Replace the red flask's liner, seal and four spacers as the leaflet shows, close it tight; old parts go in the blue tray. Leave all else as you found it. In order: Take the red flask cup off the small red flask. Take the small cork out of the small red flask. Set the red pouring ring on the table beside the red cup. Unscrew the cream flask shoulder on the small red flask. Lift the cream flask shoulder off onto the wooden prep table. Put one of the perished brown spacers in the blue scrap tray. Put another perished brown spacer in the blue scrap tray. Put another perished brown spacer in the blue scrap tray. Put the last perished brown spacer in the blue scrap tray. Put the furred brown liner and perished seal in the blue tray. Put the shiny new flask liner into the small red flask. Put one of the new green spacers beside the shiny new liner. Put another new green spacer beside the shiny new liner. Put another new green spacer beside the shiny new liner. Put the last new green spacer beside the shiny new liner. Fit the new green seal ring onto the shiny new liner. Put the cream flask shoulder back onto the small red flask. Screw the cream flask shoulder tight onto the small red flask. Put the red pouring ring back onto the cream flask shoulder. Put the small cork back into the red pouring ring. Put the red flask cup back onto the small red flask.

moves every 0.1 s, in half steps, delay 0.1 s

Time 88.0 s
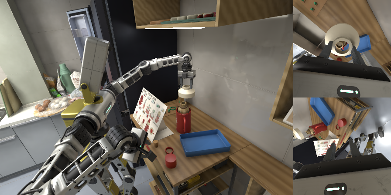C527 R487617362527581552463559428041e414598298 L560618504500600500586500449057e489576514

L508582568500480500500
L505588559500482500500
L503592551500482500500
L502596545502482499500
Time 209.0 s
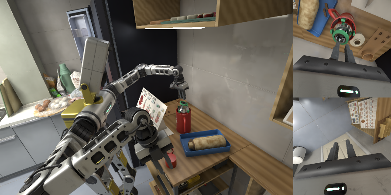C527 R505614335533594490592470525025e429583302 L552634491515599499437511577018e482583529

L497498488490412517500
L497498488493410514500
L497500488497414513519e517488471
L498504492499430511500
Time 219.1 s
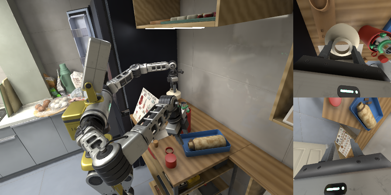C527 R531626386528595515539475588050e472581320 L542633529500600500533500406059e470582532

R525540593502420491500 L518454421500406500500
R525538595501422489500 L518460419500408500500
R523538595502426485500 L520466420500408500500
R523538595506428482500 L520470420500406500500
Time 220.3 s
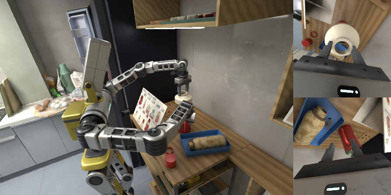C527 R546652448508583556405489531050e498603359 L551624488500600500583500555059e481575505

R515528564508462477500e506532554
R511520541506476484500e504516538 L500500500500500500500
R507510517504488491500e500510515
R501502504
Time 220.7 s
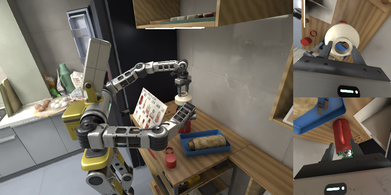C527 R548656458506579561400500510050e500608368 L551624488500600500583500556059e482575505

hold
hold
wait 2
R502500499
hold
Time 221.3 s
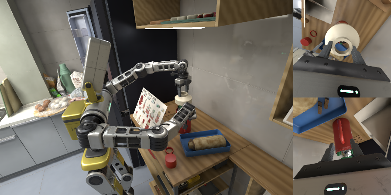C527 R548656458506579561400500510050e499608368 L551624488500600500583500556059e482575505

hold
R500500500
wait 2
R500512508
R501526518
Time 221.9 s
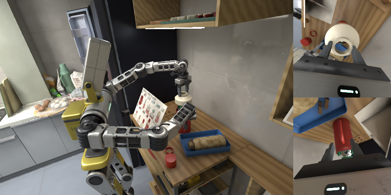C527 R548657459506579561400500510050e500609369 L551624488500600500583500556059e482575505

R503536526
R503538528
R501534527
R502528522
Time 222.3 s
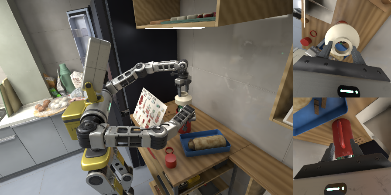C527 R549665464506579561400500510050e499614376 L551624488500600500583500556059e482575505

R503522518
R501514512
R500508506
hold
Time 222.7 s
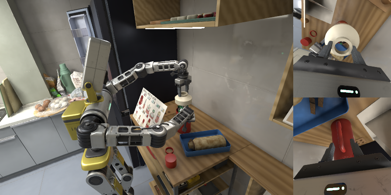C527 R549669467506579561400500510050e499616380 L551624488500600500583500556059e482575505

hold
R500498500500500500460
R500498500500500500460
R500500500500500500460
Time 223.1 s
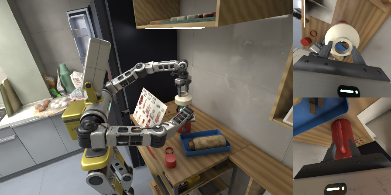C527 R549668467506579561400500510013e499616380 L551624488500600500583500556059e482575505

hold
R500500500
hold
hold
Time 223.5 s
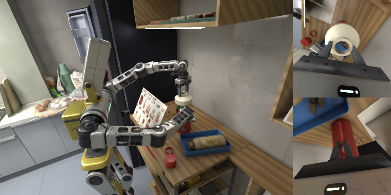C527 R549668467506579562400500510013e499616380 L551624488500600500583500556059e482575505

L498510501
L499524498
L500536500
L500542500
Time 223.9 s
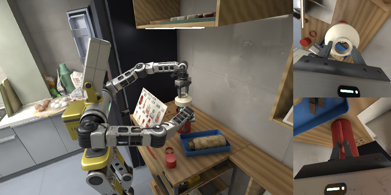C527 R549668467506579562400500510013e499616380 L551628488500600500583500556059e482577506

L501542502
L500540500
L500540500
L500538500
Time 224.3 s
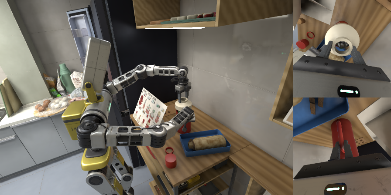C527 R549668467506579562400500510013e499616380 L551638488500600500583500556059e482580508

L500528500
L500520500
L500510500
hold
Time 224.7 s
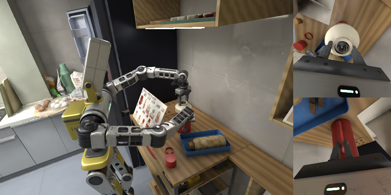C527 R549668467506579561400500510013e499616380 L551642488500600500583500556059e483582509

L500502500499500498500
hold
hold
L500502500500532500500
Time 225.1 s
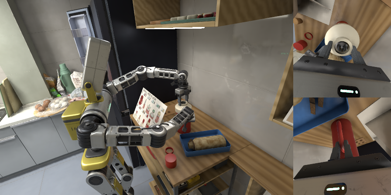C527 R549668467506579561400500510013e499616380 L551642488500600500583500556059e483582509

L500502500500566500500
L500502500500588500500
L500502500500602500500
L500502500500608500500
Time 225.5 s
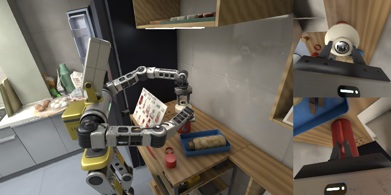C527 R549668467506579561400500510013e499616380 L551642488500600500599500485059e483584510

L500502500500608500500
L500502500500608500500
L500502500500608500500
L498502501500608500500
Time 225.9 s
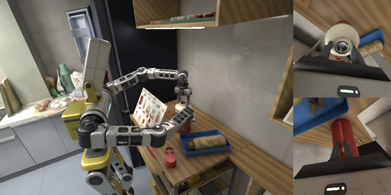C527 R549668467506579561400500510013e499616380 L551643488500600500564500424059e483585511

L498502501500608500500
L500502500500608500500
L500502500500608500500
L500502500500608500500
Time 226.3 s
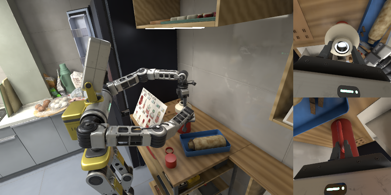C527 R549668467506579561400500510013e499616380 L551643488500600500477500403059e483587511

L500502500500608500500e498500501
L500502500500608500500
L500502500500608500500
L498502501500608500500
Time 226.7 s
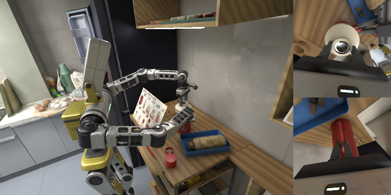C527 R549668467506579561400500510013e499616380 L551643488500600500419500442059e483588511

L498502501500608500500
L500502500500608500500
L500502500500608500500
L500502500500608500500
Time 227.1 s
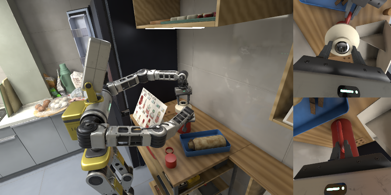C527 R549668467506579561400500510013e499616380 L551643488500600500402500521059e483589512

L500502500500608500500
L500502500500608500500
L500502500500608500500
L500502500500608500500
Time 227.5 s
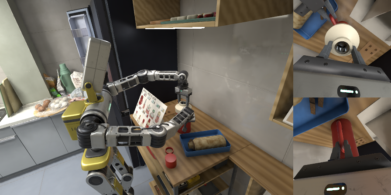C527 R549668467506579561400500510013e499616380 L551643488500600500458500591059e483590512

L500502500500604500500
L500502500500582500500
L500502500500558500500
L500502500500532500500
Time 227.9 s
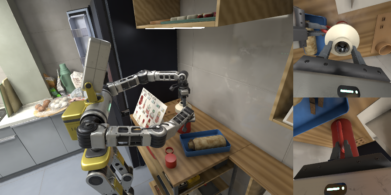C527 R549668467506579561400500510013e499616380 L551643488500600500510500600059e483591512

hold
hold
L500502500500498500513
hold
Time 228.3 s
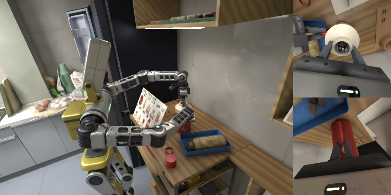C527 R549668467506579561400500510013e499616380 L551643488500600500514500599059e483591512

hold
hold
L500498500499494498500
L500498500499468498500e499490502
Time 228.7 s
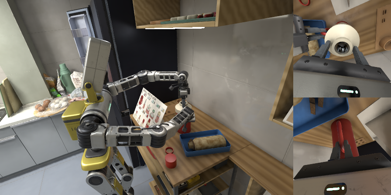C527 R549668467506579561400500510013e499616380 L551643488500600500512500599072e483591513

L500498500500438500500
L500500500500416500500
L500500500500400500500
L500500500500394500500
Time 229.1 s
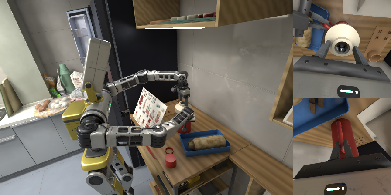C527 R549668467506579561400500510013e499616380 L551643488500600500454500589072e483590512

L500500500498394501500
L500500500498394501500
L500500500500394500500
L500500500500394500500
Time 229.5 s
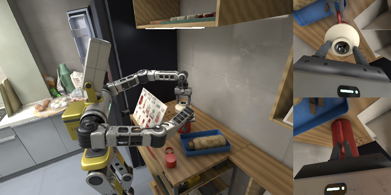C527 R549668467506579561400500510013e499616380 L551643488500600500404500527072e483589512

L500500500500394500500
L500500500500394500500e498490499
L500500500500394500500
L500500500500394500500
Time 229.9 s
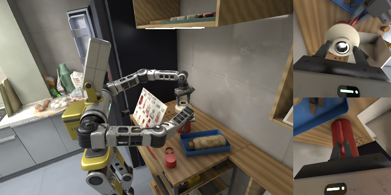C527 R549668467506579561400500510013e499616380 L551643488500600500420500441072e483588512

L500500500500394500500
L500500500500394500500
L500500500500394500500
L500500500500394500500
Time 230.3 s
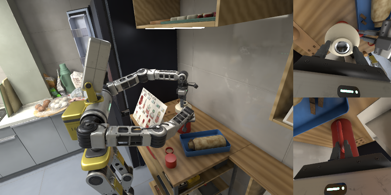C527 R549668467506579561400500510013e499616380 L551643488500600500478500402072e483587511

L500500500500394500500
L500500500500394500500e499490496
L500500500500394500500
L500500500500394500500
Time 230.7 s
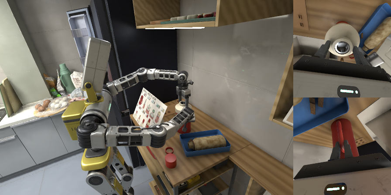C527 R549668467506579561400500510013e499616380 L551643488500600500555500417072e483586511

L500500500500394500500
L500500500500394500500
L500500500500394500500
L500500500500392500500
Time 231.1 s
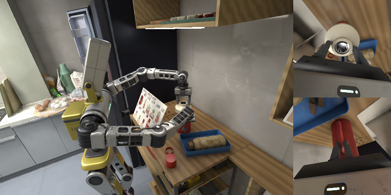C527 R549668467506579561400500510013e499616380 L551643488500600500599500483072e483585510

L500500500500394500500
L500500500500394500500e498488494
L500500500500398500500
L500498500500418500500
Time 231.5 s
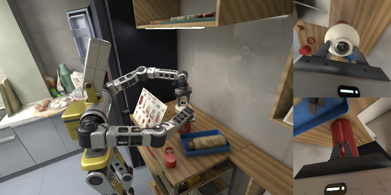C527 R549668467506579561400500510013e499616380 L551643488500600500581500559072e483583509

L500500500500442500500
L500500500500470500500
L500500500500490500500
hold
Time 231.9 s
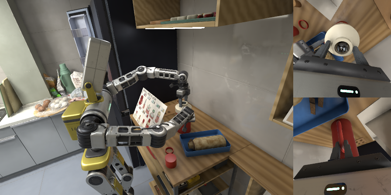C527 R549668467506579561400500510013e499616380 L551643488500600500561500579072e483582509

hold
L500500500500502500460
L500500500500502500460
L500500500500500500460
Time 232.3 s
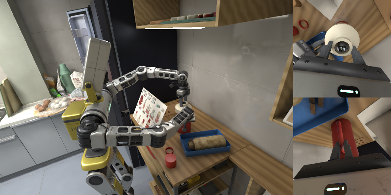C527 R549668467506579561400500510013e499616380 L551643488500600500562500579059e483582509

L498500501500500500490
L498500501500506500490
L500500500500534500490
L500500500500566500500
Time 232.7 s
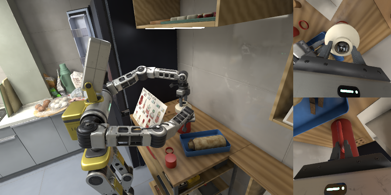C527 R549668467506579561400500510013e499616380 L551643488500600500575500566059e483582509

L500500500500592500500
L500500500500608500500
L500500500500614500500
L500500500500614500500
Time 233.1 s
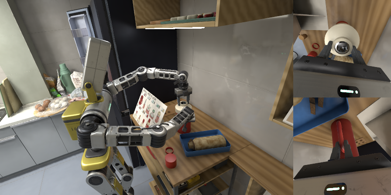C527 R549668467506579561400500510013e499616380 L551643488500600500600500502059e483584510

L500500500500614500500
L500500500500614500500
L500500500500614500500
L500500500500614500500
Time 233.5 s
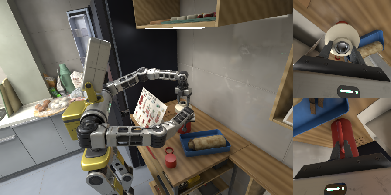C527 R549668467506579561400500510013e499616380 L551644488500600500566500424059e483586511

L500500500500614500500
L500500500500614500500e497502503
L500500500500616500500
L500500500500616500500
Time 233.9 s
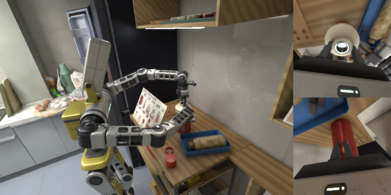C527 R549668467506579561400500510013e499616380 L551644488500600500484500401059e483587511

L500500500500614500500
L500500500500614500500
L500500500500614500500
L500500500500614500500
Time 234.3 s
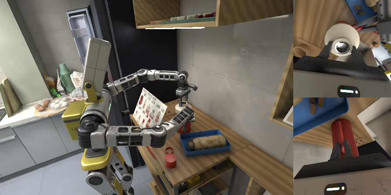C527 R549668467506579561400500510013e499616380 L551644488500600500414500449059e483589512

L500500500500616500500
L500500500500616500500
L500500500500614500500e498498501
L500500500500614500500
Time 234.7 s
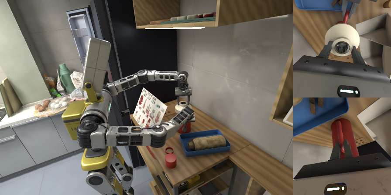C527 R549668467506579561400500510013e499616380 L551644488500600500406500534059e483590512

L500500500500614500500
L500500500500614500500
L500500500500614500500
L500500500500610500500
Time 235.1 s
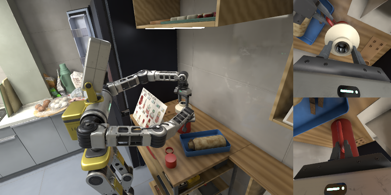C527 R549668467506579561400500510013e499616380 L551644488500600500476500597059e483591512

L500500500500588500500
L500500500500560500500
L500500500500530500500
L500500500500510500500
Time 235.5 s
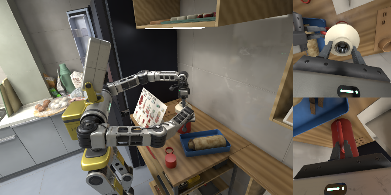C527 R549668467506579561400500510013e499616380 L551644488500600500513500599059e483591512

hold
hold
L500500500500500500513
hold
hold
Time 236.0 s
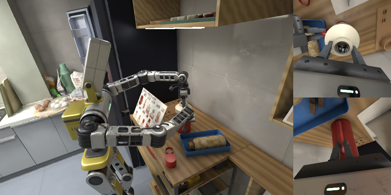C527 R549668467506579561400500510013e499616380 L551644488500600500514500599072e483591512

hold
L500500500500494500500
L500500500500468500500
L500500500500438500500
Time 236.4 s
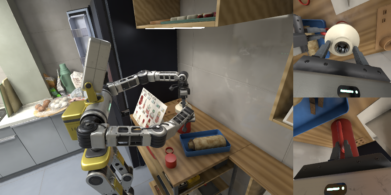C527 R549668467506579561400500510013e499616380 L551644488500600500509500600072e484591512

L500500500500414500500
L500500500500400500500
L500500500500396500500e496490501
L500500500499394498500
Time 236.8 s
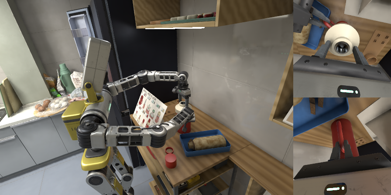C527 R549668467506579561400500510013e499616380 L551644488500600500445500583072e483590512

L498500499500394500500
L498500501498394501500
L500500500500394500500
L500500500500394500500
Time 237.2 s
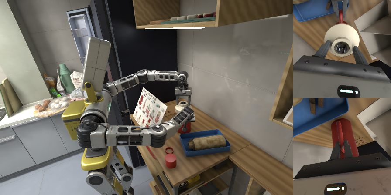C527 R549668467506579561400500510013e499615380 L551644488500600500402500518072e483589512

L500500500500394500500
L500498500500394500500
L502498499500394500500
L500500500500394500500e499490496
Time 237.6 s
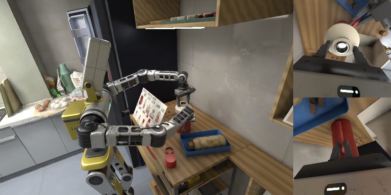C527 R549668467506579561400500510013e499616380 L551644488500600500419500441072e483589512

L500502500500394500500
L500500500500394500500
L500500500500394500500
L500500500500394500500
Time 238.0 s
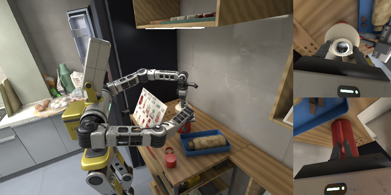C527 R549668467506579561400500510013e499616380 L551644488500600500488500401072e483587511

L499500498500394500500
L499500498500392500500
L500500500500394500500
L500500500500394500500
